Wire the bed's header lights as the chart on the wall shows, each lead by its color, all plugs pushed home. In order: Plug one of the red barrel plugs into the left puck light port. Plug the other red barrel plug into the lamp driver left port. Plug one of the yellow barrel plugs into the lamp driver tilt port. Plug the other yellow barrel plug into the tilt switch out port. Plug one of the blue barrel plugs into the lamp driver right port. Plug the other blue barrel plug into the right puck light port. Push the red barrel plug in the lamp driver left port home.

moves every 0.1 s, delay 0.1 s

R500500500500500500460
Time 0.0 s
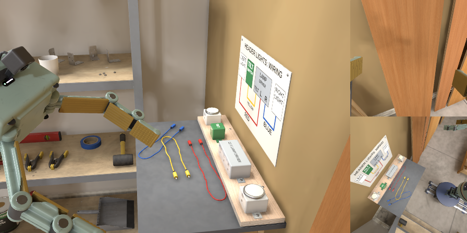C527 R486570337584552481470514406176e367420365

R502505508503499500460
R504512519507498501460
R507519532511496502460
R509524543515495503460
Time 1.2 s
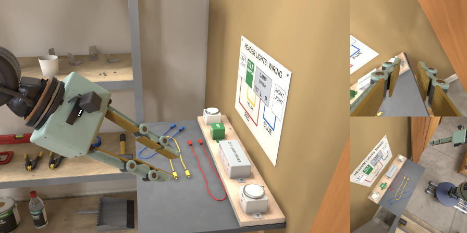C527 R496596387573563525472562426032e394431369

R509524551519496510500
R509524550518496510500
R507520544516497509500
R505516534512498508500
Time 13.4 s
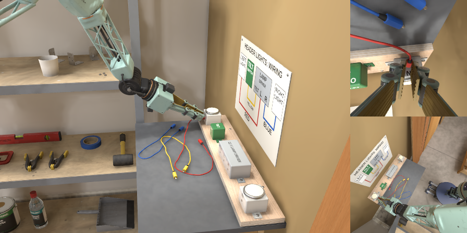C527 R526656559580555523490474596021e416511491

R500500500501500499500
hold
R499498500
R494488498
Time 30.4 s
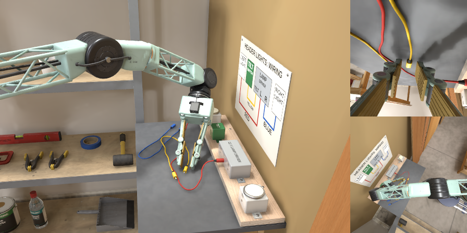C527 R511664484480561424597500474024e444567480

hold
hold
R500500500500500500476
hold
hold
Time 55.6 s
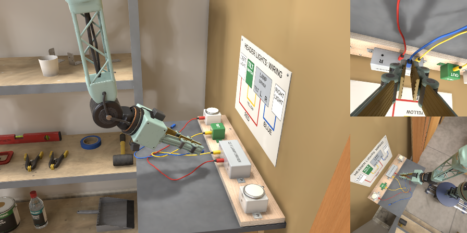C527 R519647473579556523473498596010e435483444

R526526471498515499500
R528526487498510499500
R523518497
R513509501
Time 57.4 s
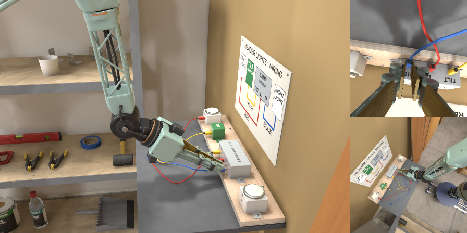C527 R535656466582556512486500599010e442494444

R505500500
R506500500
R507500501
R508500501
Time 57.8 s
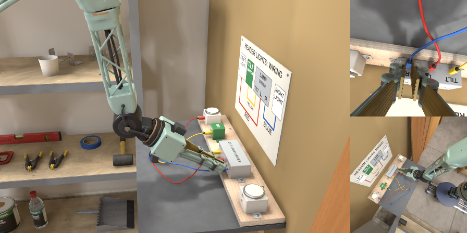C527 R536656466582557512485500599010e442493443

R509500501
R509500501
hold
hold
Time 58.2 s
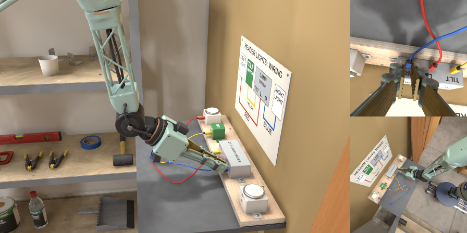C527 R537656467581558512486500599010e443493443

hold
R502500500
R499500500
hold
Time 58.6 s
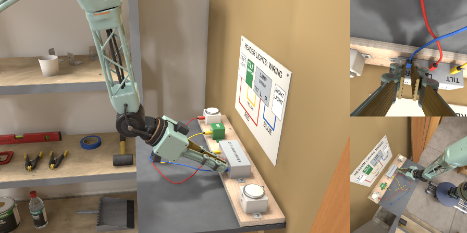C527 R537656467581557512486500599010e443494443

hold
hold
hold
R500500500500500500521
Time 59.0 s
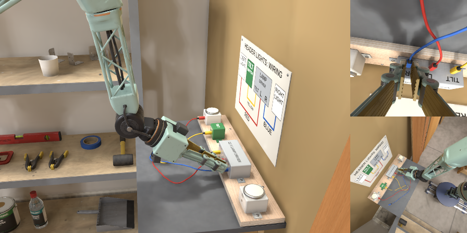C527 R537656467582556512486500599010e443494443

hold
hold
hold
hold
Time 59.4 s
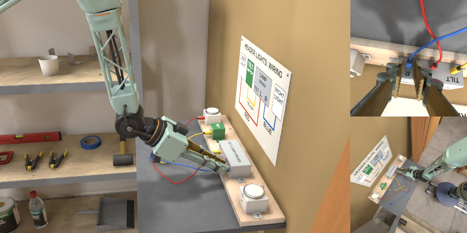C527 R537656467582556512486500599029e443494443

hold
R499498500
R493488500
R486476502500499500500
R477469513500495500500
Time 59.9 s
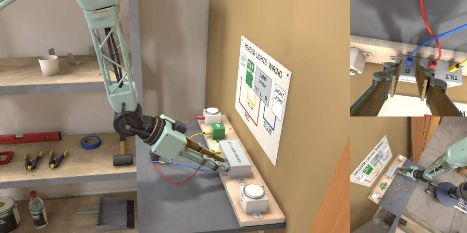C527 R534651467582556512485500599032e440489443

R472472527500492500500
R472483540500488500500
R475494548500485500500
R478502552500483500500
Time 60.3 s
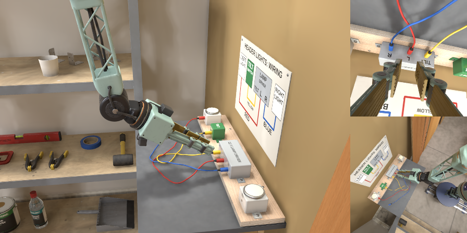C527 R523643481579556525470501595032e432481446

R478503554501482500500
R478503554501482501500
R478504553501482501500
R478504553501481501500
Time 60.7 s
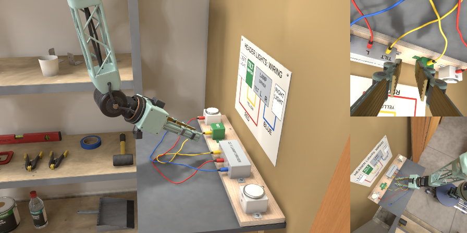C527 R513644504572556542449501586032e429482452

R477504554501481501500
R477504553501481501500
R477503553501481501500
R478503553501481501500
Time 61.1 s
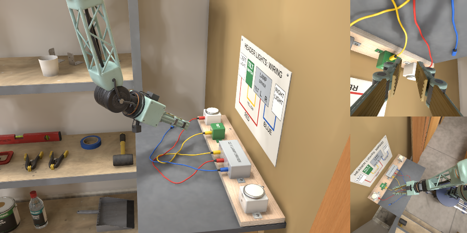C527 R504646526559557557430501571032e427485458

R479505553501481501500
R481511552502483501500
R485518547502485501500
R492522534501490500500
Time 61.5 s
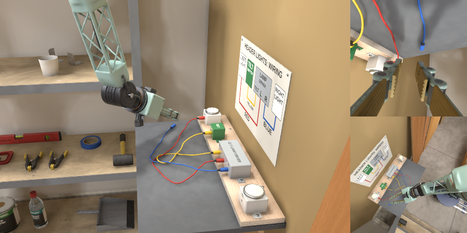C527 R495650547545557569416501554032e427491464

R499522520501495500500
R501514509
hold
hold
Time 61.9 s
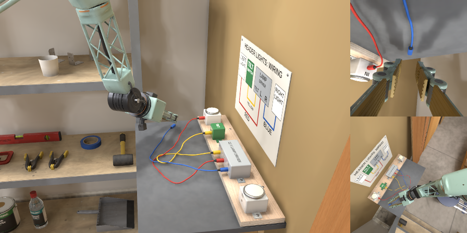C527 R495656552542556571414500551032e429497468

hold
R502507503
R503512505
R503517505
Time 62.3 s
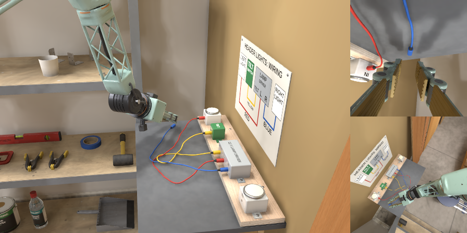C527 R496658553542556571414500551032e430499468

R502517503
R501514501
R500510500
hold
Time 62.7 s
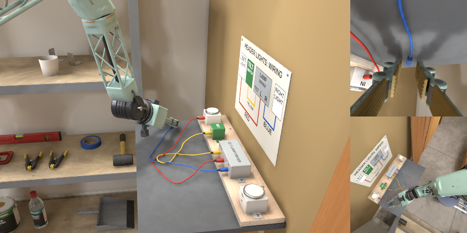C527 R496664554542556571414500550032e432505470

hold
R500500500
R500500500500500500492
hold
R500500500
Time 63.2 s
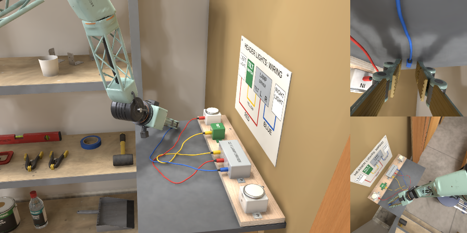C527 R496665554542556571414500551027e432505470

hold
R500501500500500500476
hold
hold
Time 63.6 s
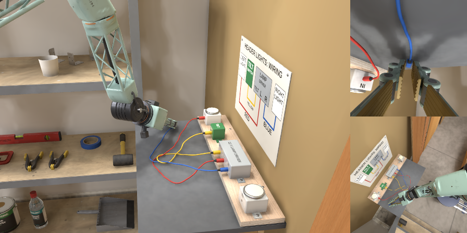C527 R496665554542556571414500551011e432505470

hold
hold
hold
R500486500
R501471498500501500500
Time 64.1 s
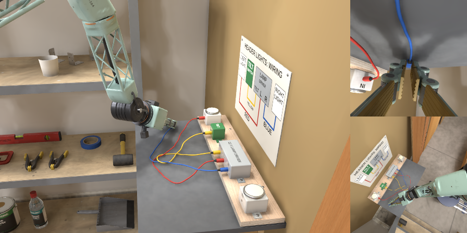C527 R497663554542555572414500551010e432504470

R502460487499503501500
R505459475499505501500
R508471461500508500500
R512484451500510500500
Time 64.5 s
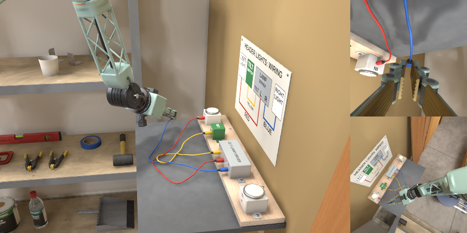C527 R498647544547556568418500557010e427489462

R514496446500512500500
R513499444500512500500
R512501444500512499500
R513502443499512499500
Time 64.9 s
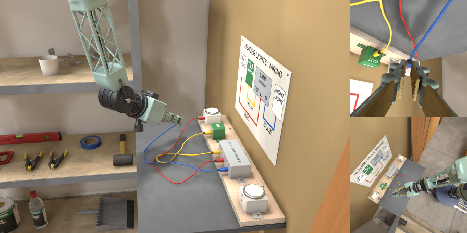C527 R503646522557556561427499569010e430485453

R513502443499513500500
R513501443499513500500
R512501444499513500500
R513501444499513499500
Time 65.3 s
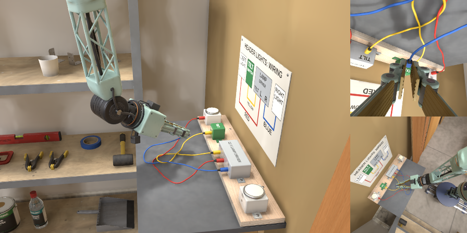C527 R509646498566556550440499580010e434483445

R512501444499513500500
R513501443499513500500
R512501443499513500500
R513501443499513499500
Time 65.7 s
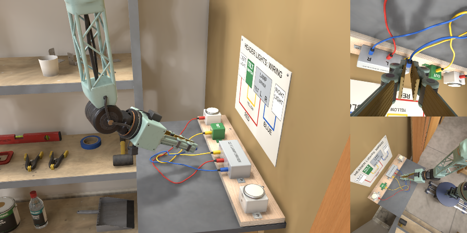C527 R514646475573556539454499589010e438482435

R513502443499513499500
R512501443499513500500
R512501443499513500500
R512501444499513500500
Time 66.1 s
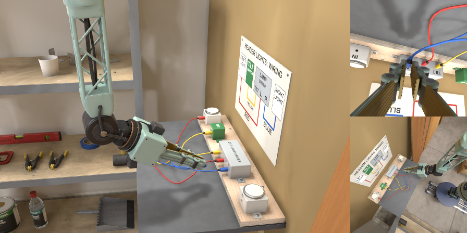C527 R519646451578556527469499595010e442481425

R514504444499513500500
R516507446499512500500
R522517458499510500500
R528527473499507500500
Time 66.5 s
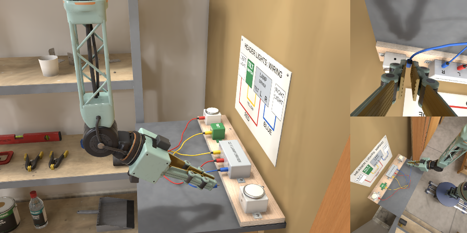C527 R526649431581556515483499598010e448484415

R529527488498505499500
R523518497
R513508501
hold
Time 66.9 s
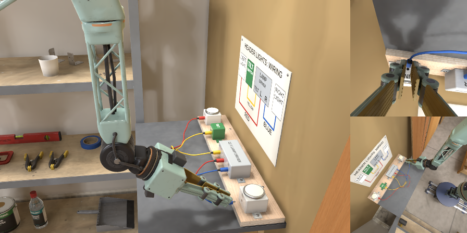C527 R536657428582556511487500599010e453493415

hold
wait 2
R501500500
R503499500
R505499501500499500500
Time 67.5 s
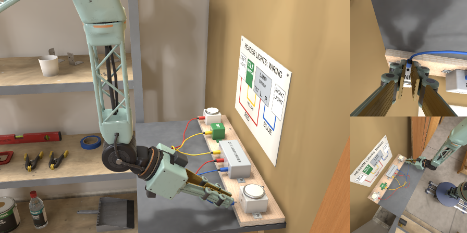C527 R536657428582556510487500599010e453493415

R505498501
R505498501
R505498501501499500500
R506499501
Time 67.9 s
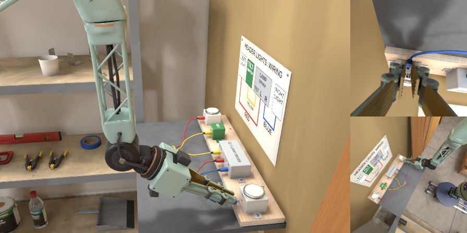C527 R538656428582556511486500599010e453492414

R506499500
R506500500
R507500501
R507500501
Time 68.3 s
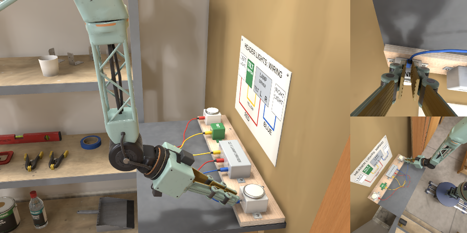C527 R540656428582556512486500599010e453492414

R508500501
R510500501
hold
hold
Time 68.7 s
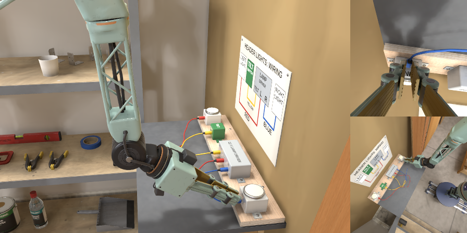C527 R542656429581557512486500599010e453492413

hold
R502500500
R500500500
R499500500
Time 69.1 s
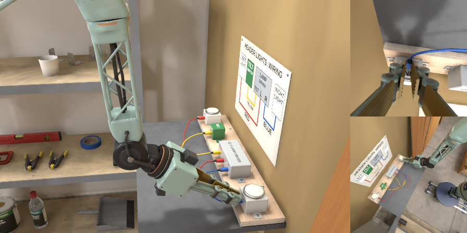C527 R542656429582556512486499599010e454492413

hold
hold
R500500500
R500500500500500500521
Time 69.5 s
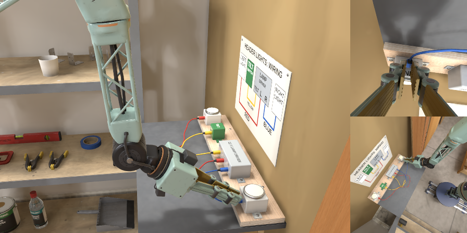C527 R542656429582556512486500599010e454492413

hold
hold
hold
hold
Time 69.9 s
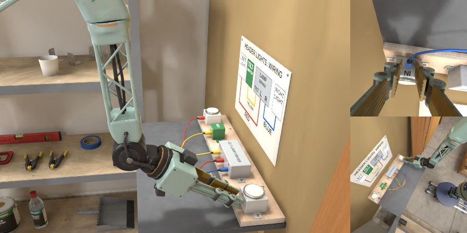C527 R542656429582556512486500599032e454492414

hold
R499498500
R494489499
R486477498500500500540
R476466497500500500540
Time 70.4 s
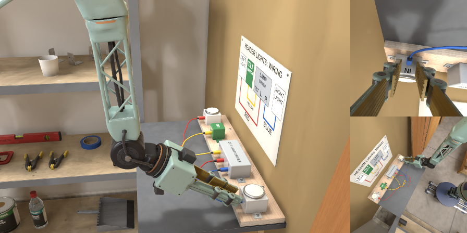C527 R539651428582556512486500599032e451488413

R470461497500500500540
R464461496499500501540
R461463496499500501528
R459466496500500500500
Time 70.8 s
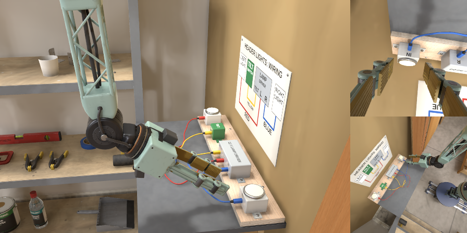C527 R524635426582556512485500599072e439471412

R460469496
R467475497
R477483498
R489492499
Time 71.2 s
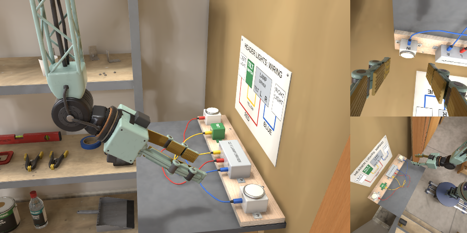C527 R510624425582556512485500599080e429460411

hold
R500500500
hold
R501500502500500500460
R505504513500500500460
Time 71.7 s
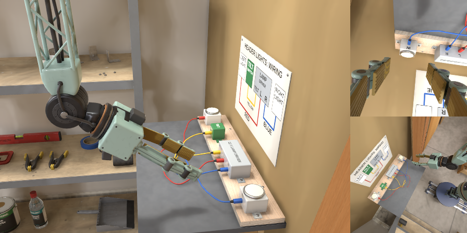C527 R510624425582556512486500599080e428459411

R509509527500500500460
R514513541500501500460
R516515548499501501472
R517517552
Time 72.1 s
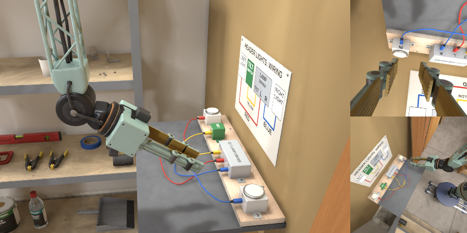C527 R514628437582556512486500599032e429465423

R517517552
R517517552500501500500
R518517552
R518519550
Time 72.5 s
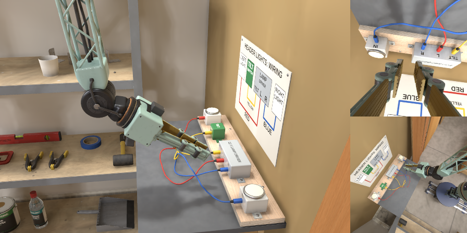C527 R521635459582557510487500599026e429473440

R520523546501500501500
R522532537
R523538527
R520536515
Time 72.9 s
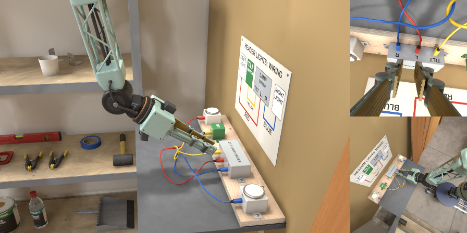C527 R530646477581558509489500599026e433487451

R514527506
R507514500
R503505499
hold
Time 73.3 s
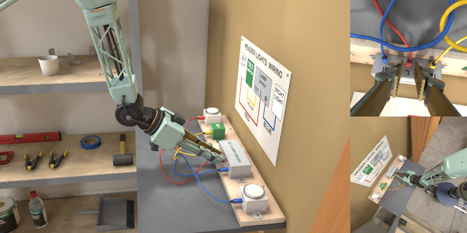C527 R535656480581557510488500599026e437494453

R499501499500500500496
hold
hold
hold
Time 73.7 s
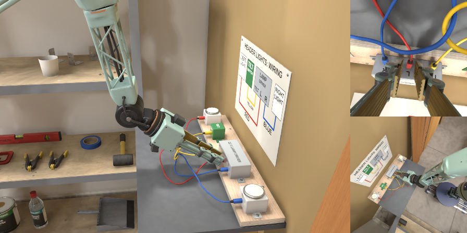C527 R535656479581557510488500599022e438495453

R500500501500500500478
hold
hold
hold
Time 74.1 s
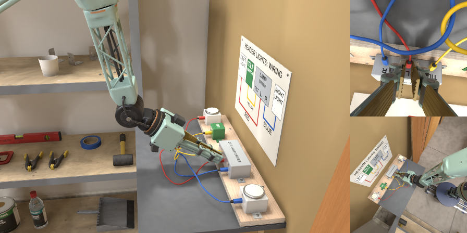C527 R535656480581557510488500599011e438495453

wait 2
R501500500
R503500500
R505500500
R507500501
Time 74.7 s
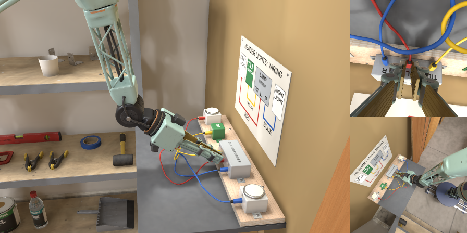C527 R535656480581558510488500599010e438494453

R507500501
hold
R507500501
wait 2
R504500501
R500500500500500499521
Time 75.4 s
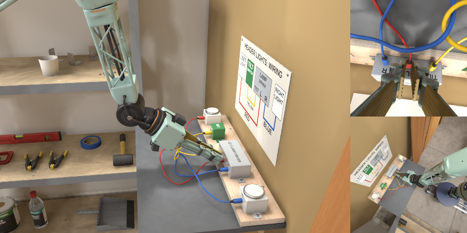C527 R535656480581558510488500599010e438494453

R500500500
hold
hold
hold
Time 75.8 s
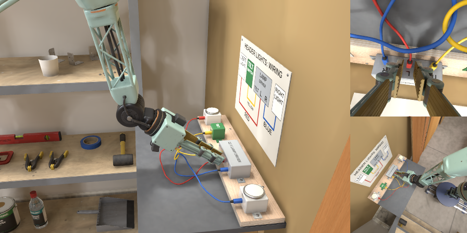C527 R536656479581558510488500599032e438494453

hold
R498498500
R493489499
R486477499500500500540
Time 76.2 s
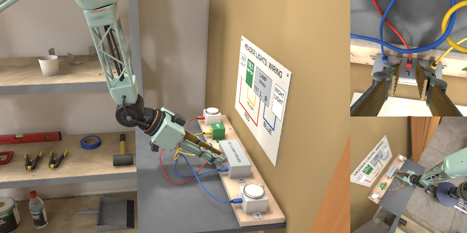C527 R534655479581558510488500599032e437493453

R477465498500500500540
R470460496500500500540
R464460495500500500540
R461463495500500500540
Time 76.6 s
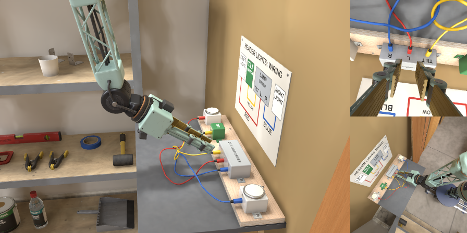C527 R522639478581557511487500599032e426477450

R459466496499501500540
R461469496499501500540
R468475497500501501537
R477482497
